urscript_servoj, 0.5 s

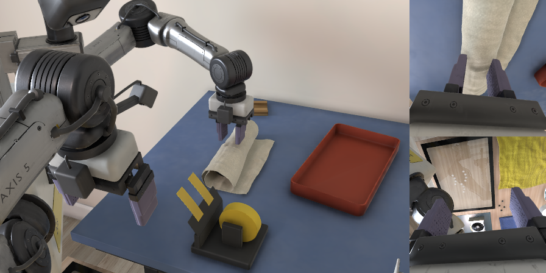R joints 22 118 33 134 150 -92 2, 204 -285 302, 12 17 -98, 80 -60 0, 94. L joints 113 39 -108 108 106 -82 -64, 494 164 80, 0 0 -100, 78 -63 1, 34. Torso joints 120. Base. Camera 226 -755 669, 18 83 -53, 97 -23 -3
servoj([0.3885, 2.0615, 0.5681, 2.3343, 2.6155, -1.6134, 0.0303]) # right
rq_move(0) # right
servoj([1.9667, 0.6794, -1.8768, 1.8838, 1.8457, -1.4297, -1.1115]) # left
rq_move(162) # left
set_torso([0.120])
set_base([0.000, 0.000, 0.0000])

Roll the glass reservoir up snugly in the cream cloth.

servoj([0.3887, 2.0593, 0.5664, 2.3383, 2.6128, -1.6118, 0.0318]) # right
servoj([2.0074, 0.8414, -1.8956, 2.0835, 1.8245, -1.4375, -1.0717]) # left
set_torso([0.122])
set_base([0.000, 0.000, 0.0002])
